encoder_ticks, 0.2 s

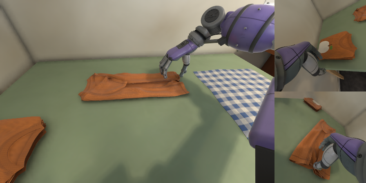R joints 101 100 -61 92 128 -73 -64, 419 -472 850, 1 1 -100, 60 80 1, 54, tips 15 12 125, 21 81 126, 4 82 126, -12 82 122. L joints 120 73 -55 139 78 -89 56, 441 215 918, 0 0 -100, -99 13 0, 35, tips 15 -22 124, 21 -72 125, 4 -72 125, -12 -73 121. Torso joints 239. Base. Head -43 40. Camera 197 -58 1130, 56 -52 -64, -68 -73 0
3192,3180,1351,3092,3501,1215,1318,54,15,12,125,21,81,126,4,82,126,-12,82,122,3411,2877,1418,3627,2933,1032,2680,35,15,-22,124,21,-72,125,4,-72,125,-12,-73,121,239,0,0,2048,1560,2504

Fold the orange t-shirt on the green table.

3192,3174,1356,3097,3496,1217,1330,60,15,9,125,21,85,126,4,85,126,-12,85,122,3411,2877,1418,3627,2933,1032,2680,35,15,-22,124,21,-72,125,4,-71,125,-12,-72,121,239,0,0,2048,1561,2504
